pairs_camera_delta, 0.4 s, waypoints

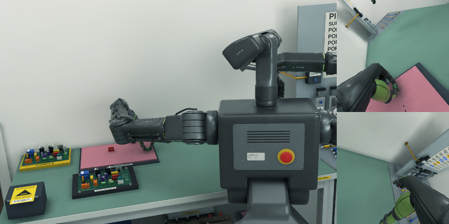R 407 -33 1695, 7 95 30, 40 -30 86, 96, tips 15 -12 123, 21 106 124, 4 106 125, -13 107 122, -28 104 102. L -92 157 1869, 7 95 30, -98 12 -15, 4, tips 15 -32 125, 16 -59 126, 6 -44 71, -10 -40 62, -21 -39 56. Base. Camera 1559, -7 -95 -30

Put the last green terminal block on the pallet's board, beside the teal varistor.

R: position x=+0 y=+0 z=+0 | L: position x=-8 y=-37 z=-29 rotation rx=-0.5 ry=-5.5 rz=-1.8 grip=-4 thumb thumb_x=+0 thumb_y=-5 thumb_z=-1 index index_x=+0 index_y=+5 index_z=-2 middle middle_x=+0 middle_y=+0 middle_z=-2 ring ring_x=+0 ring_y=-1 ring_z=-1 little little_x=+0 little_y=-1 little_z=-1 | base forward=+0 left=+0 turn_left=+0.0
